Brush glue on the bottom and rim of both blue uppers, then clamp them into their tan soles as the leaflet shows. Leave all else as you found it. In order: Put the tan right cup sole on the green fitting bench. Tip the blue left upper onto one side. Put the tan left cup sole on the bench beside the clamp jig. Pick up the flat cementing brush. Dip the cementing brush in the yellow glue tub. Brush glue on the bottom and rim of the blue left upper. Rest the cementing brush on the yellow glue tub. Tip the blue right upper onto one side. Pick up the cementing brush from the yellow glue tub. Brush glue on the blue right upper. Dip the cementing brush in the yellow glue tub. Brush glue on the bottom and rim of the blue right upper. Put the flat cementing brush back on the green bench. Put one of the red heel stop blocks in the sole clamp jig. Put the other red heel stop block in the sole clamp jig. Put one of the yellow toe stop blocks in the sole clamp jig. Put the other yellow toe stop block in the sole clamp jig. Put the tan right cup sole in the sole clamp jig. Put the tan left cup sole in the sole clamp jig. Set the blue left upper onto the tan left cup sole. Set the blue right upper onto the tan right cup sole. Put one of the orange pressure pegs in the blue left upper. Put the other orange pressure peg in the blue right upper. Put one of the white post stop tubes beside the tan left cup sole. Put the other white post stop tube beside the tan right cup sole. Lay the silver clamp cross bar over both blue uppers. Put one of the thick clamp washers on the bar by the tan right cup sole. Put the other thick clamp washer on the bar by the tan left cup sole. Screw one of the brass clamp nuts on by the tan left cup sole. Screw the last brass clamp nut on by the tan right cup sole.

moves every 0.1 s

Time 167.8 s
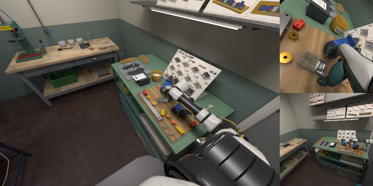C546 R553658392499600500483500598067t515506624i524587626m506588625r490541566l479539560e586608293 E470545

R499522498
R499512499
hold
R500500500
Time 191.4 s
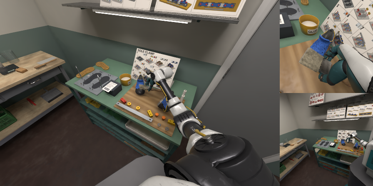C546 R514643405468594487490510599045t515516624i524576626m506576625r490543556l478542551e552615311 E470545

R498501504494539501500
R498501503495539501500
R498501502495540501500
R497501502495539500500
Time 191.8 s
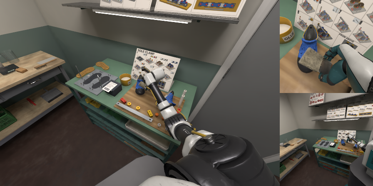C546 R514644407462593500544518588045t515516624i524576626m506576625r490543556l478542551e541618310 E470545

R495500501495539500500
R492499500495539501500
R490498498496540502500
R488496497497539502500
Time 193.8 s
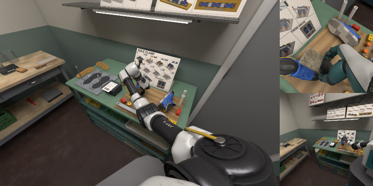C546 R503640407480588542592531478045t515516624i524576626m506576625r490543556l478542551e508606316 E470545

R506503492490471500500
R507504488489467502500
R507503484491464504500
R505501483492464506500
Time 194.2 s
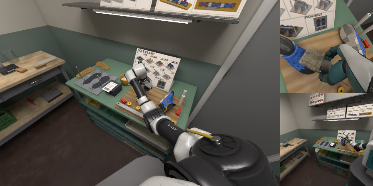C546 R505643401462591515592535519045t515516624i524576626m506576625r490543556l478542551e516612314 E470545

R502500483495463506500
R498499485497462506500
R494499489500462506500
R491498493502462505500
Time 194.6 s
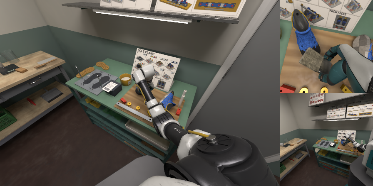C546 R503643396454588489566542562045t514516624i524576626m506576625r490543556l478542551e527617311 E470545

R489499497505462503500
R488500501508463501500
R489501504510464499500
R491503504512464497500
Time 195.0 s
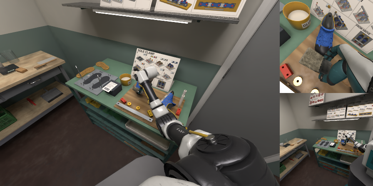C546 R499644396463590476524534591045t514516624i524576626m506576625r490543556l478542551e531618311 E470545

R494504503515465495500
R496505501516466493500
R498504498517467491500
R500504495517469490500
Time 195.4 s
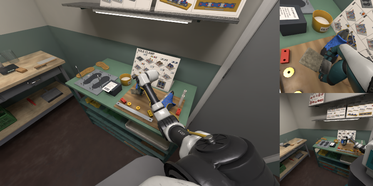C546 R499647397484597484479512597045t515516624i524576626m506576625r490543556l478542551e533620308 E470545

R502503492515474490500
R502501492513479491500
R502500493510484493500
R501500495506489495500
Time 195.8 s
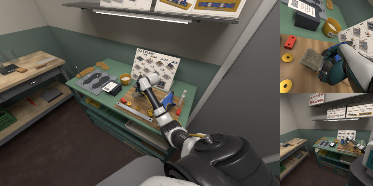C546 R500649395498600499453501588045t515516624i524576626m506576625r490543556l478542551e536624303 E470545

R500500497503494497500
Rt504531492
R500498498
hold
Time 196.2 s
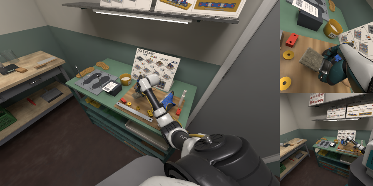C546 R500649395500600500450500586045t515516624i524576626m506576625r490543556l478542551e537624302 E470545

hold
hold
B500501499
B502510490
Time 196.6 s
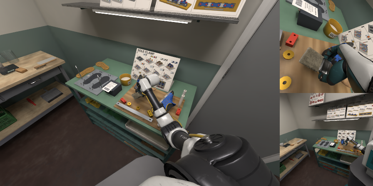C546 R500649395500600500450500586045t516516624i524576626m506576625r490543556l478542551e537624302 E470545

B505524473
B509538458
B511545452
B510543453
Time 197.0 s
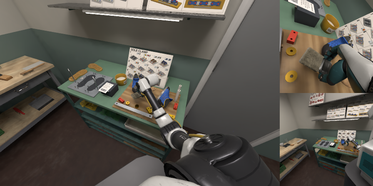C546 R499648395500600500450500586045t516516624i524576626m506576625r490543556l478542551e537625304 E470545

B508534463
B504518480
hold
hold
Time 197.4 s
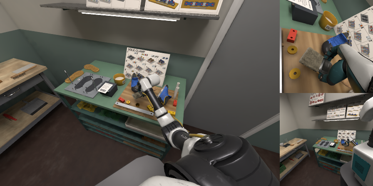C546 R502649396500600500450500587045t516516624i524576626m506576625r490543556l478542551e539624303 E470545

hold
Rt502531492
hold
hold
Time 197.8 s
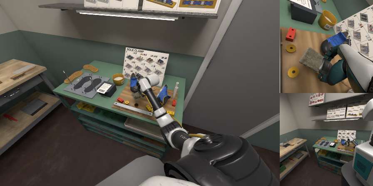C546 R500649395500600500450500586045t515516624i524576626m506576625r490543556l478542551e537624302 E470545

hold
hold
hold
R500498499
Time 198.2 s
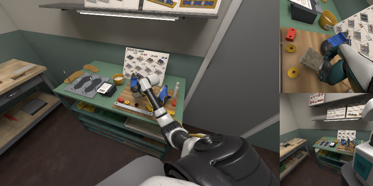C546 R500649395500600500450500586045t515516624i524576626m506576625r490543556l478542551e537624302 E470545

R499498501500498500500
R497500508501494499500
R497503517501489499500
R496507526501483499500
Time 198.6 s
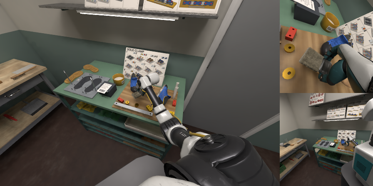C546 R500651400501600500440500580045t515516624i524576626m506576625r490543556l478542551e536622306 E470545

R497510530502480498500
R497513524502483498500
R498516515502488499500
R499518506
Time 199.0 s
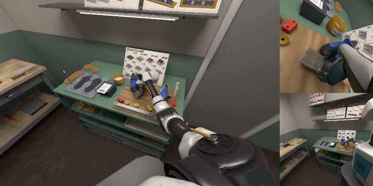C546 R499657410502600503424500565045t516515624i524575626m506575624r490543556l478542551e532613315 E470545

R499517500
R500516498t501532492i499486497m499488497
R500514498498500499500
hold
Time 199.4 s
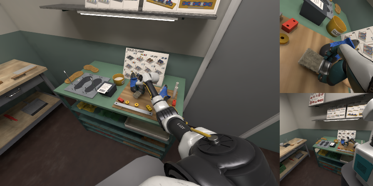C545 R498658412501600506424497565045t516513624i524573625m506573623r490543556l478542551e531613318 E470545

hold
R501513498
R501515498
R501517498
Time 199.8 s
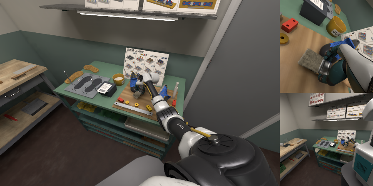C545 R498658412500600506424496564045t516513625i524573625m506572622r490543556l478542551e531613318 E470545

R499500501500500500500
hold
Rt502533492i498486497m500487498
R498503498
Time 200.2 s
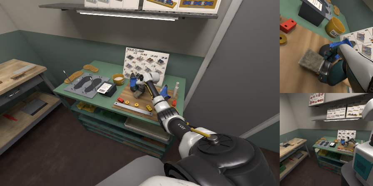C546 R498657412499600507423495564045t514513624i524573625m507573624r490543556l478542551e532613316 E470545

hold
hold
R499498499500500500500
hold
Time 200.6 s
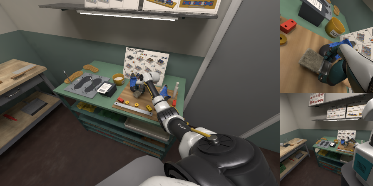C546 R498657412499600508423494564045t515514624i524573625m507574625r490543556l478542551e532613316 E470545

hold
R499499499t504533492m499487495
R499498499500500500500
hold
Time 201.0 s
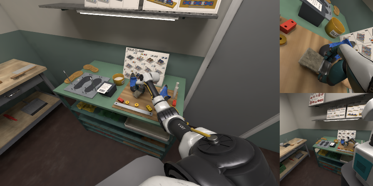C546 R498657412499600507423494564045t516513625i524573625m506573624r490543556l478542551e532613316 E470545

hold
hold
R500498498
R500499498t501517498i499493499m500493498
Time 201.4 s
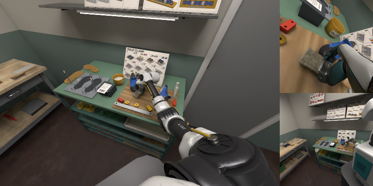C546 R498657411499600507423494564045t516513625i524574625m506573624r490543556l478542551e532613316 E470545

R500502497499500499500t500499500i500499500m500499500
R499504497498500498500t500498500i500502500m500502500
Rt500496500i500504500m500504500
Rt500493499i500512500m500512501r500499502l500499501
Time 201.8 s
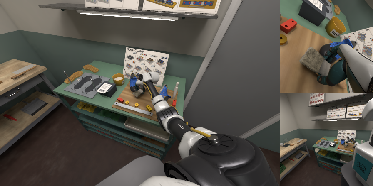C546 R498657412500600506423496564050t516509625i524574625m506574623r490543556l478542551e532613317 E470545

Rt499493499i500517500m500517502r500497503l501498505
Rt499496500i500518500m500519502r500498506l500499504
Rt499500500i500514499m500515501r500499504l501498504
Rt499502500i500509499m500510501r500500503l500499504
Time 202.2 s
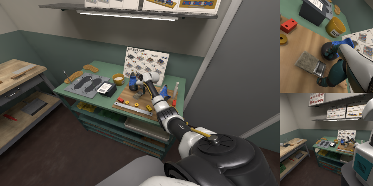C546 R498658411500600506423496564073t515504624i524592625m506591624r490540562l478539555e532613317 E470545

Rt500502500r500500502l501499504
Ri500502500m500504501r500500502
Ri499499500m500502501r500500502
Ri499498500m500501501r500500502l500500501
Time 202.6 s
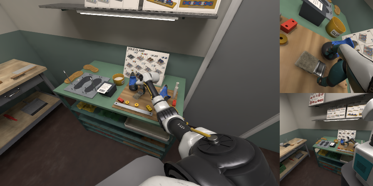C546 R498658411500600507423496564073t515505624i523594625m506593625r490540564l479539559e532613316 E470545

R499501499i499497501r500500502
R499496498i500495501m500500501
R499487498i501495501m500499501
R499479499m500498500
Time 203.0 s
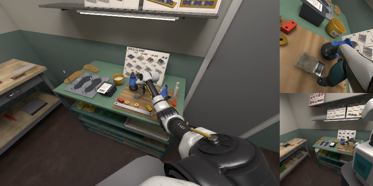C546 R498655411500600506423497564070t515505624i524588626m506592626r490540566l479539559e532613316 E470545

R500474499m500496500
R500479498m500496499
hold
hold
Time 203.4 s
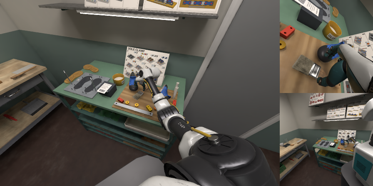C546 R498649411501600506423497564067t515505624i524588626m506588625r490540566l479539559e532612317 E470545

hold
hold
hold
Rt500499500i499503500m500501500r500500501
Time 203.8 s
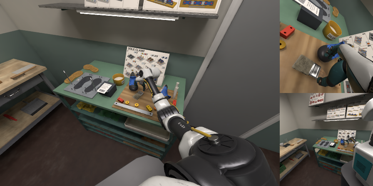C546 R498649411501600506423497564067t515505624i524588626m506588625r490540566l479539559e532612317 E470545

Rt500493501i499508501m499506501r500499514l501499504
Rt500487500i498513500m499512501r498511539l501501526
Rt500485499i498511499m498516500r496541553l497524546
Rt500489498i498509498m498513499r496567539l492558539
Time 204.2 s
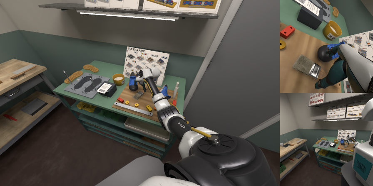C546 R498649411501600506423497564096t515491624i522601626m505602626r487562616l478548598e532612317 E470545

Rr499551517l492560518
Rr501526501l497537499
Rr501510498l500514495
Rl500507497
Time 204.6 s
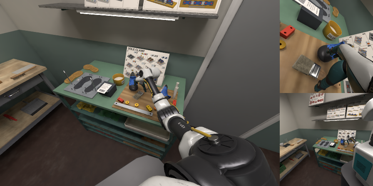C546 R498649411501600506423497564096t515488623i521604625m504606625r487605622l472600605e532612317 E470545

Rl500505498
hold
Rl500501499
Rt500502501i500499500m500498500r500498500l500501500
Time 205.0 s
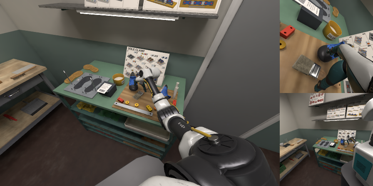C546 R498649411501600506423497564096t515488623i521604625m504606625r487607621l472602604e532612317 E470545

R502495498498503501500i500501500
R506492497495507503500t500501500i500501499m500499500
R512487496492512505500i500503499
R517484494488517506500
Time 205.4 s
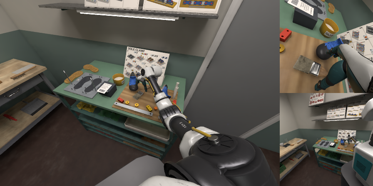C546 R501646410496600497432499574096t515489623i521602626m504605625r487605621l472604603e535611317 E470545

R522481492484522508500
R525479490481527509500
R528479489480530508500
R528480489480532508500
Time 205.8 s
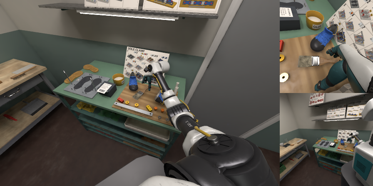C546 R512638405478595476465516592096t515489623i521603625m504605625r487605621l472604602e544609318 E470545

R528482489480533507500
R527484489481533506500
R526486490482534505500
R525487489482534504500
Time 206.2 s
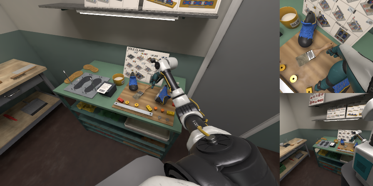C546 R522632401456584468509540591096t515489623i521603625m504605625r487605621l472604602e554607318 E470545

R524488490483534504500
R522488490484535503500
R521489490485536502500
R520490490486536502500
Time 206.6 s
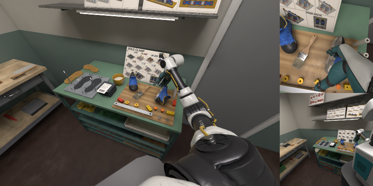C546 R530627398438575477548559565096t515489623i521603625m504605625r487605621l472604602e563604316 E470545

R519493490487536502500
R519496490488537502500
R519502491489537502500
R520508493489537501500
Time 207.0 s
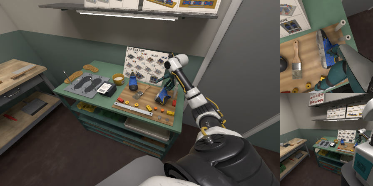C546 R538627395430571501570568522096t515489623i521603625m504605625r487605621l472604602e571602314 E470545

R521514494490537501500
R522519494491536501500
R521520494493533501500
R519520494494529501500
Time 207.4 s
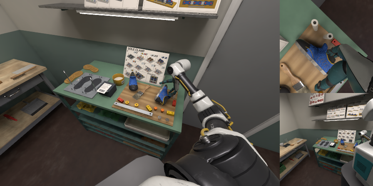C546 R548636394436572527569569478096t515489623i521603625m504605625r487605621l472604602e577602309 E470545

R515516496496522500500
R511512497497516500500
R506506498498509500500
R503502498
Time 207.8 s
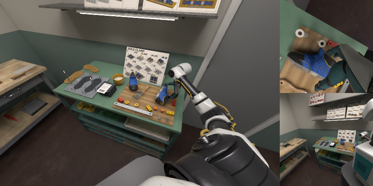C546 R552641394442573536562568462096t515489623i521603625m504605625r487605621l472604602e579602307 E470545

hold
R499498499500500500500
R499498499
R499500499
